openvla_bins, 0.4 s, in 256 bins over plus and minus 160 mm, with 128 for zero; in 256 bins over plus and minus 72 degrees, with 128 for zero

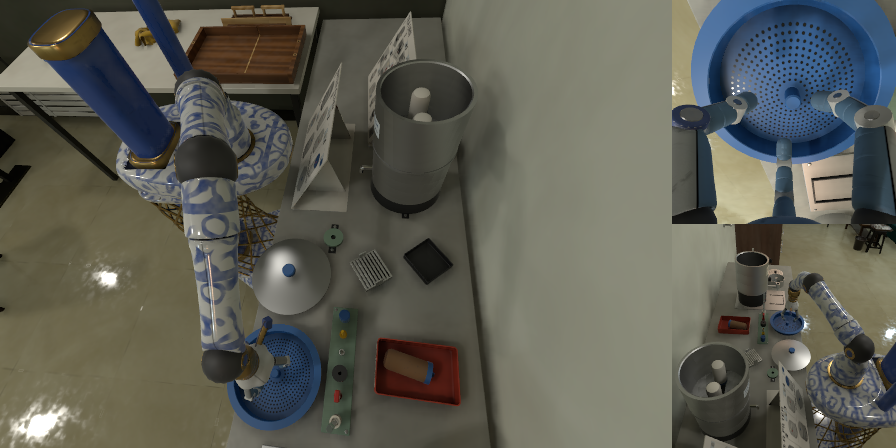R -171 353 730, 7 48 87, 68 61 -40, 60, tips 0 -38 146, 33 19 147, -33 19 147. Camera 1593, -7 -48 -87

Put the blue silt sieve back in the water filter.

132 138 139 128 128 127 80 128 136 128 120 124 128 135 124 128
